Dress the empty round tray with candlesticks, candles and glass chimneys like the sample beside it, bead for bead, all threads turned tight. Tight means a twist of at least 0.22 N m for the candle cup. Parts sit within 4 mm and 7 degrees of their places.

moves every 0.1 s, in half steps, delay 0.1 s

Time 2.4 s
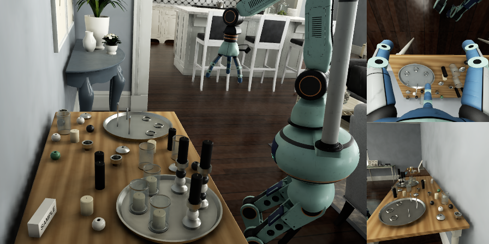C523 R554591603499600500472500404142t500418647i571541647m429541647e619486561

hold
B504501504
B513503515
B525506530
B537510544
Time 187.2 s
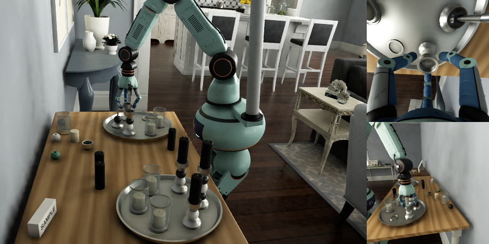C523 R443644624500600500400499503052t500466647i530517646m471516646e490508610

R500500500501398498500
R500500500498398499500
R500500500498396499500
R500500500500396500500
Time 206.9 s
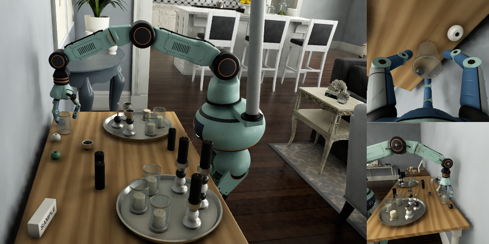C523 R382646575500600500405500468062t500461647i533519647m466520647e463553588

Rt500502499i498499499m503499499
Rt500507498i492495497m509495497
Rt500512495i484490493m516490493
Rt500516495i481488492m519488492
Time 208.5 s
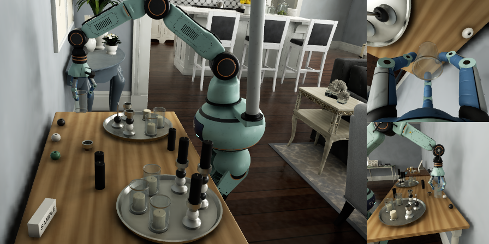C523 R401623592499600500406499466051t500466646i529517646m470517646e479519596

R586478563
R586482561501498498500
R589486559
R592490556
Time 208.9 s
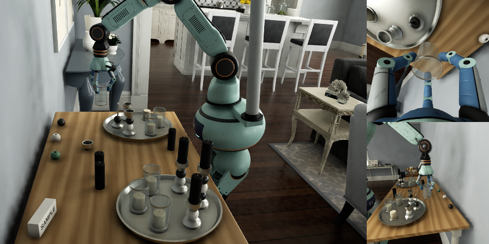C523 R420619606499600500406499465051t500466646i529517646m470517646e492506602

R593494552501498498500
R592498550
R592502548
R595504546
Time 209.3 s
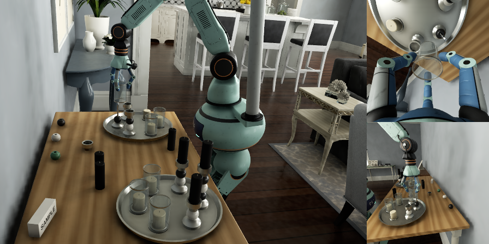C523 R441619617499600500407499464051t500466646i529517646m470517646e505497605

R597510545501498498500
R596516543
R580524534
R562530524501498498500
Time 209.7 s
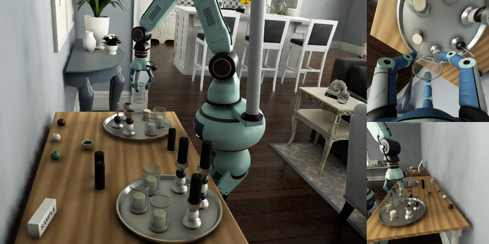C523 R461622627499600500407499463051t500466646i529517646m470517646e514493607

R539530516
R521524508
R508514502
hold
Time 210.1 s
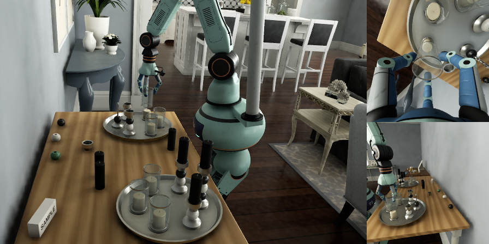C523 R467627629500600500407500462051t500466646i529517646m470517646e513493609

hold
hold
R500512500
R500524500
R500532500
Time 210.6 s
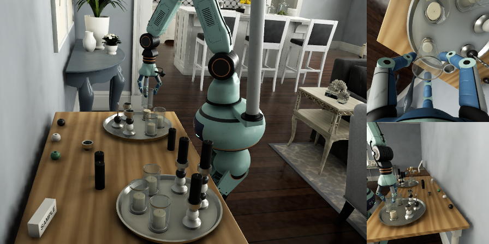C523 R467629629500600500407500462051t500466646i529517646m470517646e511495609

R500538500
R500542500
R500542500499500502500
R500534500
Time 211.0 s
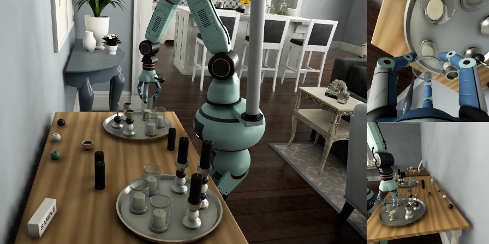C523 R467638629500600500407500462051t500466646i529517646m470517646e503499612

R502522501
R500516500
R500514500
R500512500
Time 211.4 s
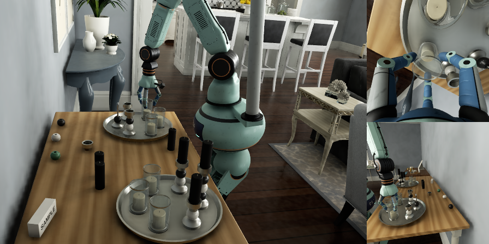C523 R467643629500600500407500463051t500466646i529517646m470517646e499501613

R501510498
R501506498
hold
hold
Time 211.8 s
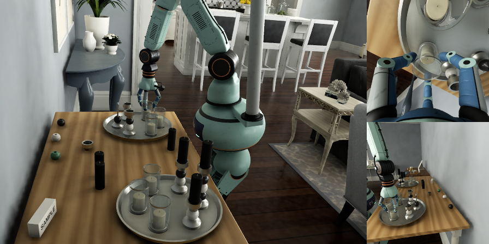C523 R467645629500600500407500463051t500466646i529517646m470517646e498502613

R499500502499500502500t500511496i486492495m513492495
R499496502501500504500t500504499i495497499m505497499
R500478500501500504500t500499500i501500500m499500500
R499458498498498506500t500497500i503502500m497502500
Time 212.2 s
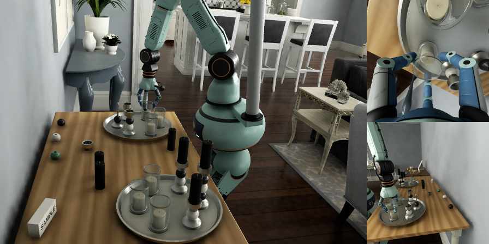C523 R467645629498600500407498463053t500465646i529517646m470517646e500501613

R493434494t500495500i504503500m496502500
R486422485499500504500t500501500i500501500m501500500
R464426467t500504499i496497499m505497499
R442440450500498500500t500511498i488493497m512493497
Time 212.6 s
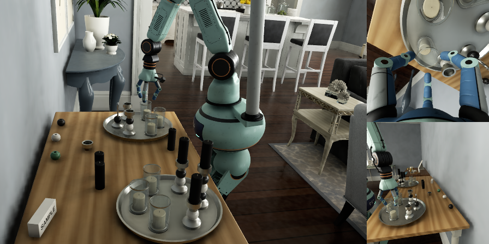C523 R464630627494600499408494462059t500463646i532519646m467519647e512494608

R424458438t500500501i500499500m501500500
R418478432t500498501i502501501m498501501
R416494430
R417502428499498502500
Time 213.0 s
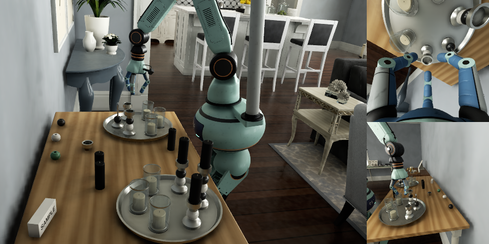C523 R448622613495600500408495461051t500466647i529517646m471517646e508496603

R416510430
R416516430498498501500
R418520430
R420522431
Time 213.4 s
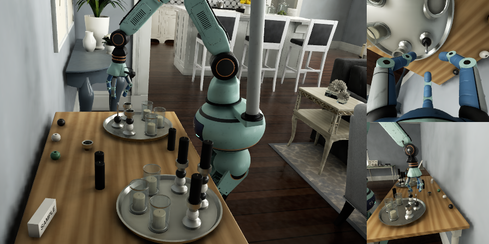C523 R429624597495600499409495460053t500465647i530517646m470517647e495504597

R420526431499498502500
R420530433
R420532433
R420534433499498502500
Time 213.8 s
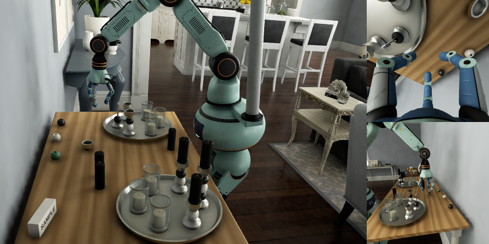C523 R412630581495600499409495459053t500465647i530517646m470517647e482516590

R422538433
R422540433
R422544433499498502500
R424546438
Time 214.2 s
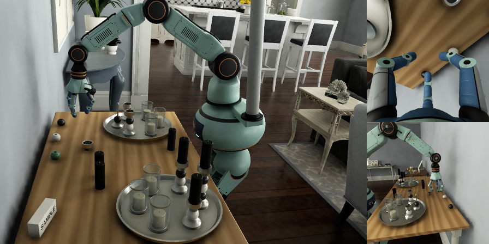C523 R395638567495600499409495458053t500465647i530517646m470517647e471535583

R434544447
R446540457
R465534471498498501500
R480526484
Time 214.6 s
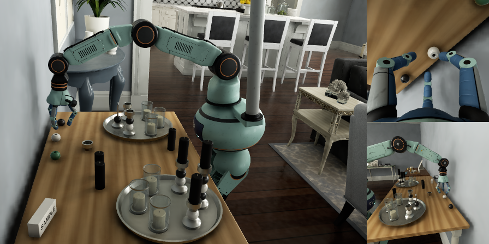C523 R382648555495600499410495457053t500465647i530517646m470517647e464557578

R491514495
hold
hold
hold
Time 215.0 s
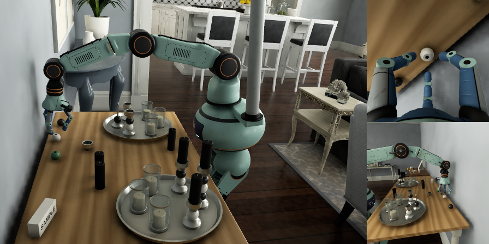C523 R380650554495600499410495457053t500465647i530517646m470517647e463559577

R500516500
R501532498
R501538498
R500536500t500506500i495497500m505497500
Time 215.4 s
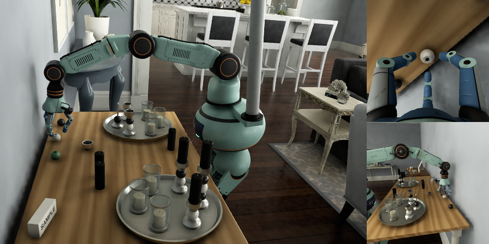C523 R380655554495600498410495457053t500465647i530517646m470517647e463563577

R500526500t500512500i490494500m510494500
R500514500502500501500t500512500i490494500m511494500
R500504500t500512500i490494500m511494500
Rt500501499i499500499m501499499
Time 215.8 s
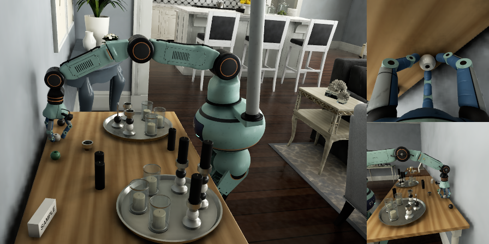C523 R380660554495600499410495457033t500476647i521512647m478512647e462566577

Rt500502498i496498497m504497497
Rt500506496i491495495m509494494
Rt500509496i488493494m512493494
Ri489494495
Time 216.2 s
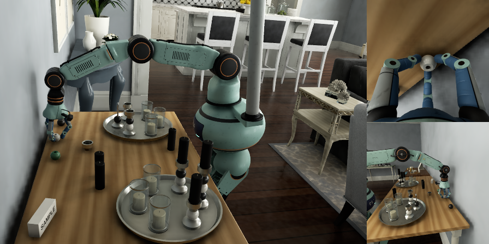C523 R381660554495600499410495457030t500477646i520511645m480511646e462565577

R500498500t500507497i492496496m509496496
R500488500t500505498i494497497m507497497
R502476501i494497498
R507458506
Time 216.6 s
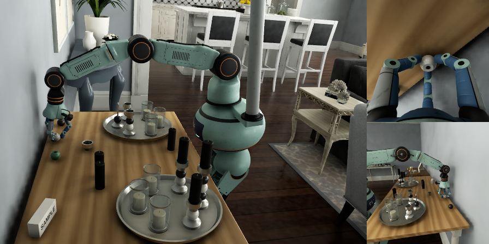C523 R380658554494600499410495457030t500477645i520511645m480511645e463563577

R513444512
R526430524t500506498i492495497m508495497
R541424537t500507497i490495495m509494496
R552430549t500508497i489494495m510494495
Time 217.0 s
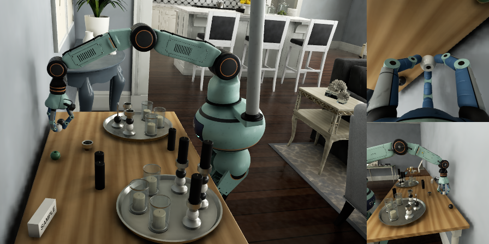C523 R385645558494600499410494457030t500477645i520511646m480512645e467545580

R561438555
R564448558
R566454561501498498500
R569460562
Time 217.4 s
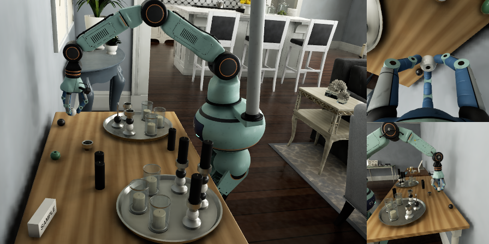C523 R398632570494600499410494457029t500477645i520511645m480511645e477523587

R571464564
R573470565
R572474567
R572478567
